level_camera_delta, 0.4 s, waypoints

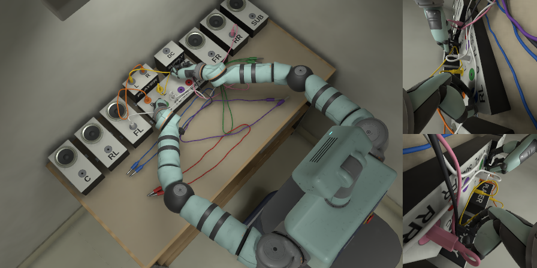R -90 1341 768, -35 50 80, -92 -1 -40, 12, tips 14 22 90, 14 57 91, 6 37 62. L -184 1375 581, -50 87 4, -7 0 -100, 0, tips 14 -32 91, 16 -44 92, 6 -38 53. Base. Camera 1421, 0 94 34, 100 0 0

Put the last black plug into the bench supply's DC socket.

R500500500500500500501t500499501i500500500m500500500 L517501480500500500500t502489494i502510494m500500500 B500500500
